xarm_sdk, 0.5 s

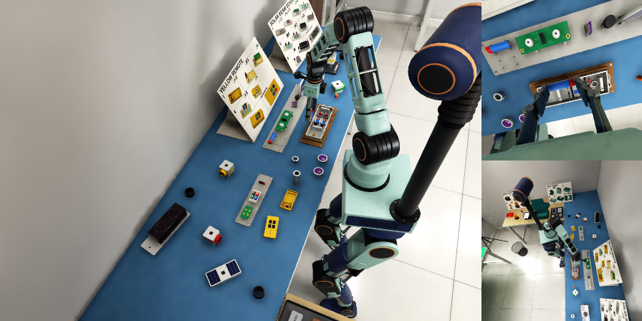R 235 -424 894, 1 0 -100, -24 -97 0, 64. Base. Camera 230 797 2036, 18 -61 -77, -98 -19 -8
arm.set_servo_cartesian([234.8, -423.7, 894.4, -179.9, -0.5, -13.6])
arm.set_gripper_position(392)
base.move(0.0, 0.0, 0.0)

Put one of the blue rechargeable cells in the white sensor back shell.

arm.set_servo_cartesian([197.8, -461.2, 872.5, -180.4, -0.5, -13.7])
arm.set_gripper_position(326)
base.move(-0.3, 0.1, 0.0)
